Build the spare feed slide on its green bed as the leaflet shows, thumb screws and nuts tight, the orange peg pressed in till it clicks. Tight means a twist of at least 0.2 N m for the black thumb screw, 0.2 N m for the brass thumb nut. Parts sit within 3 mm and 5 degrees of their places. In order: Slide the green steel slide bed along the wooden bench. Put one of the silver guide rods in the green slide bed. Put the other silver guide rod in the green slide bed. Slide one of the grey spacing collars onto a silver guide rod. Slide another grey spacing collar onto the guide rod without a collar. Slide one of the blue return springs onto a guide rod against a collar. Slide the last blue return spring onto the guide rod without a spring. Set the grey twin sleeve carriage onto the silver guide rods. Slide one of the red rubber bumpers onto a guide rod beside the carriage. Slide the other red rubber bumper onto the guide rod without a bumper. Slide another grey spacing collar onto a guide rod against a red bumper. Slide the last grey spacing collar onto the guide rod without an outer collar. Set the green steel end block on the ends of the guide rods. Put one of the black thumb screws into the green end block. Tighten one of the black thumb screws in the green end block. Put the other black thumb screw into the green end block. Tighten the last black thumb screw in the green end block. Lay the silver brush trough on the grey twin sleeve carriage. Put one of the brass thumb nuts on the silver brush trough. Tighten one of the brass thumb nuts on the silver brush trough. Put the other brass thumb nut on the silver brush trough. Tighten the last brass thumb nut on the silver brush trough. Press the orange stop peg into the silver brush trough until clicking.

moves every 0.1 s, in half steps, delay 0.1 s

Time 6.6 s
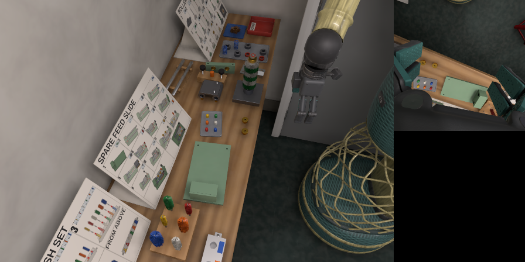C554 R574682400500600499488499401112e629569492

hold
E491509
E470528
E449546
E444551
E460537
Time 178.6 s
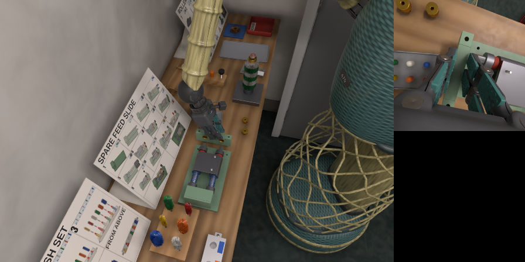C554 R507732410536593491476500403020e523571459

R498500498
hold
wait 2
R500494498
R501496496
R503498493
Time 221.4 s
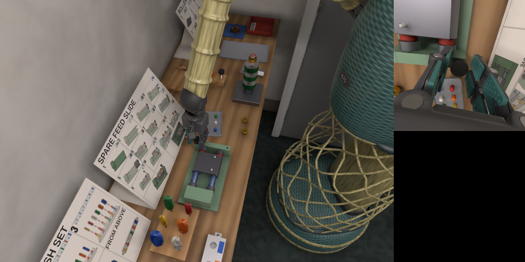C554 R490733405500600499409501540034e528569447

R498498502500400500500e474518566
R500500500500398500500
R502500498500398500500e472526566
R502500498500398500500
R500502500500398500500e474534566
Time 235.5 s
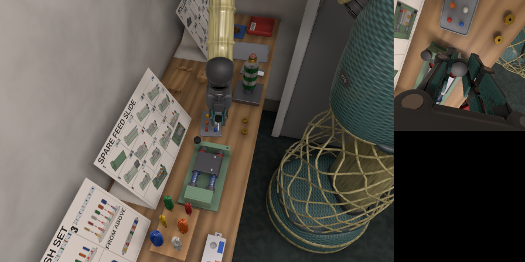C554 R511710410499600501600501502024e524572501

R535522436500460500500e477524443
R518526466498478500500e483522466
R506526491
R502516502
hold
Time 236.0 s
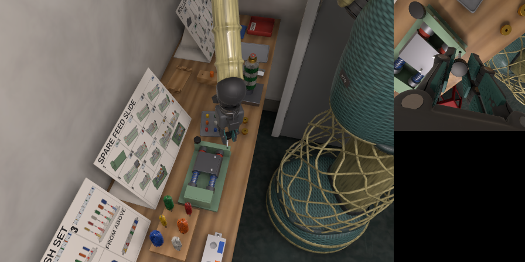C554 R517716398499600500596501527023e519578487

hold
hold
R500502500
R500504500
R502508500498500500500
R502510500
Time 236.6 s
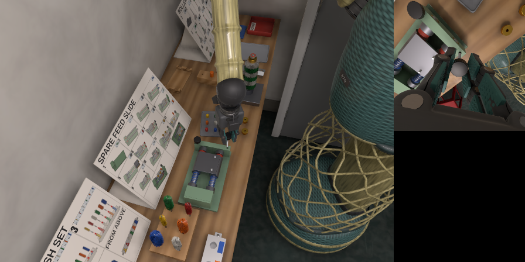C554 R517717398499600500596501527023e518578487

R502510500
R502510500
R502510500
R500510500
R500512500
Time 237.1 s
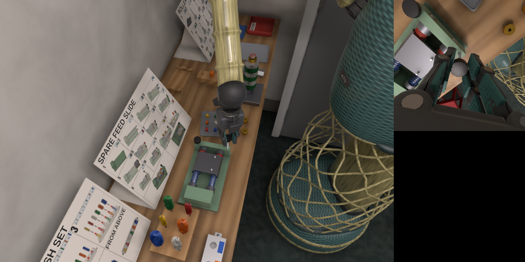C554 R518720398499600499596501527023e518579486

R500512500
R500510500
R500510500
R502510500
R502510498498500502500
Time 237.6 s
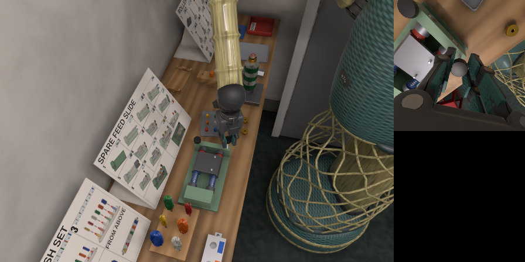C554 R517723398499600499596501527023e517581484

R500512498
R500510500e494512501
R500510500e494514503
R500510500e497508494
R500510500
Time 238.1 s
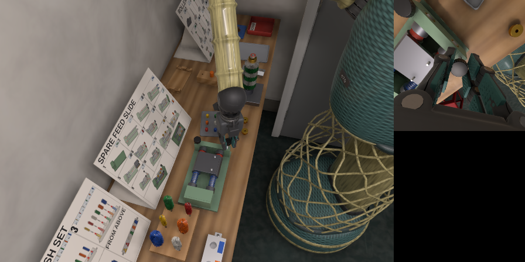C554 R517726398498600499596502527023e516583484

R500510500
R500512500
R500512500
R500510500
R502510500
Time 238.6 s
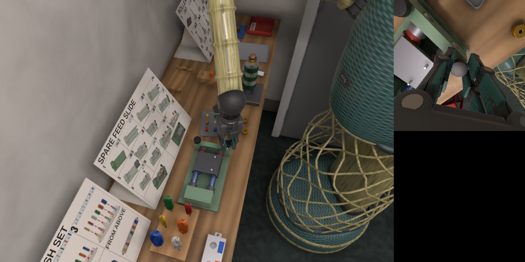C554 R517729398498600499596502527023e515584482

R502510498
R500510498
R500508500
R500504500
R500500500
hold
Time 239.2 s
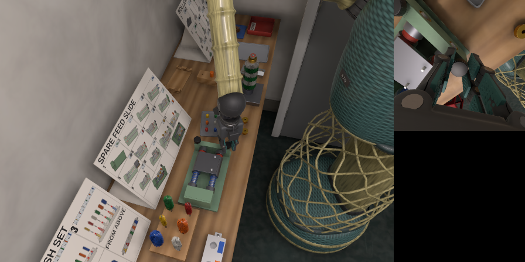C554 R518732398498600499596502527024e514586480

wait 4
R500500500500544498500
R500500500499588496500e507486482
R500500500502602498500e508484478
R500500500502604498500
R500500500500604498500e514474469
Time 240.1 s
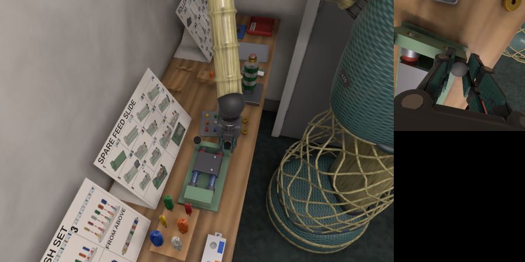C554 R518732398499600499597501475023e516583477

R498500500500604500500
R498500500500604500500e517472462
R498500500500604500500
R498498500500604500500e526466452
R498498500500604500500
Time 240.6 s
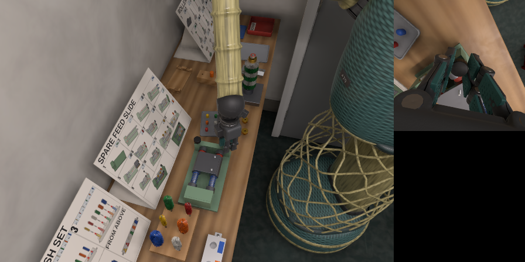C554 R518732398500600499531500405023e520575466

R498498500500604500500e534464441
R498498502500604502500e535466436
R498498502500604502500
R496498503500604500500
R496498503500604502500
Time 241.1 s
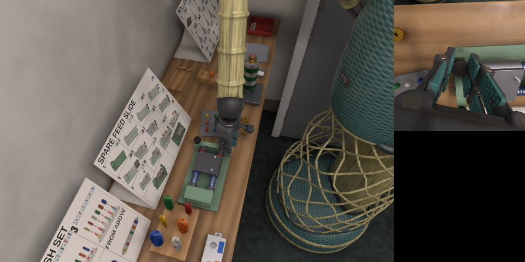C554 R518732398500600499436499423023e529566450

R496498503502602502500e541478435
R496498503502602502500
R496496503500596502500
R496496503502560502500
R496496503502520502500
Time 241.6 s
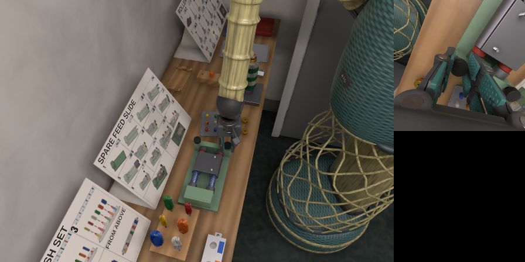C554 R518732398500600498400500509023e538561434

hold
hold
R500500500500500500500
hold
hold
hold
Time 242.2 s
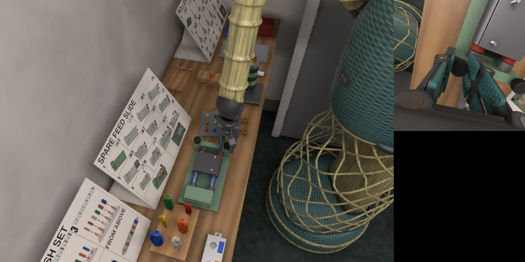C554 R518732398500600499402500518023e540561432

R500500500500500500500
hold
hold
hold
R500500500500500500511
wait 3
R500500500500490500500
R500498500500450502500
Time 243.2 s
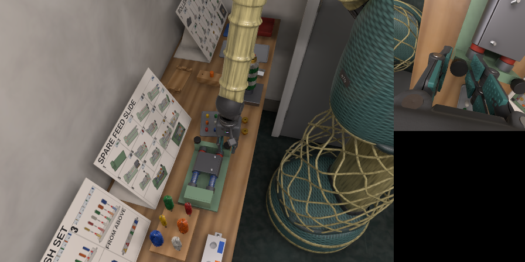C554 R518732398500600499402500518035e540561432

R498498502500410502500e475506541
R500498502500396500500
R500500500500394500500
R500502500502394500500e461522564
R502500498502394500500
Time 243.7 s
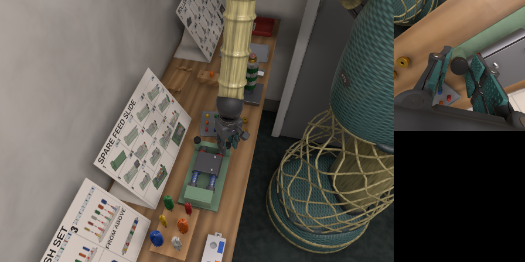C554 R518732398500600499417499444035e533563442

R500500500500396500500e458530571
R500500502500396500500
R502502500500394500500e464538566
R502500498500394500500
R500500498500396500500e472536556
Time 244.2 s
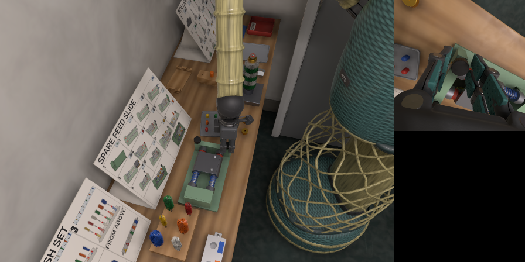C554 R518732398500600499505499400035e523572461

R502500500500396500500
R502502500500394500500e478534545
R502502498500394500500
R500500500500396500500e484530536
R502500500500398500500
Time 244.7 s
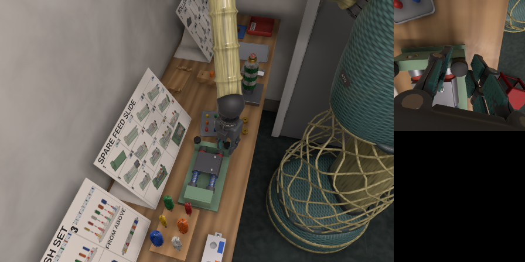C554 R518732398500600499588500452035e516581474

R500500500500400500500e489526527
R502500500500400500500e489526527
R500500500500400500500e490524524
R500500498500400500500e492522520
R502502500500400500500
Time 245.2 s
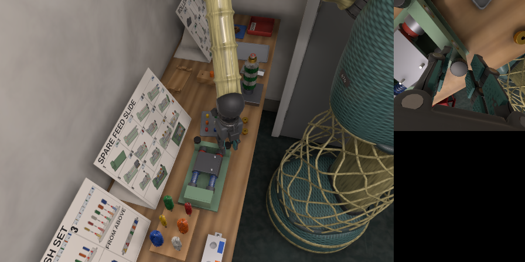C554 R518732398500600499589501546035e513588482

R502500500500398500500e493518518
R500500500500398500500
R500500500500400500500e494516513
R502500498500400500500e494516513
R502500498500400500500e495516515
